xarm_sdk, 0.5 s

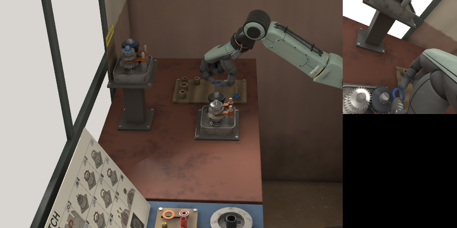R 533 75 136, 0 -1 -100, 99 -17 0, 11, tips 22 35 129, 24 75 131, 8 54 76, -13 51 68. Base. Camera -75 1550 1079, 39 -74 -55, -90 -44 -5
arm.set_servo_cartesian([533.0, 75.0, 136.4, -179.8, 0.4, 80.2])
arm.set_gripper_position(79)
arm.move_thumb(22.3, 34.7, 129.1)
arm.move_index(23.5, 75.0, 131.1)
arm.move_middle(8.0, 53.9, 76.1)
arm.move_ring(-13.4, 51.3, 67.7)
base.move(0.0, 0.0, 0.0)

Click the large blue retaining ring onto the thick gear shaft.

arm.set_servo_cartesian([532.3, 88.3, 124.5, -179.9, -0.3, 80.7])
arm.set_gripper_position(0)
arm.move_thumb(24.4, 52.2, 121.1)
arm.move_index(27.7, 56.5, 121.1)
arm.move_middle(8.0, 53.4, 76.9)
arm.move_ring(-13.4, 50.5, 68.1)
base.move(0.2, 0.0, 0.0)
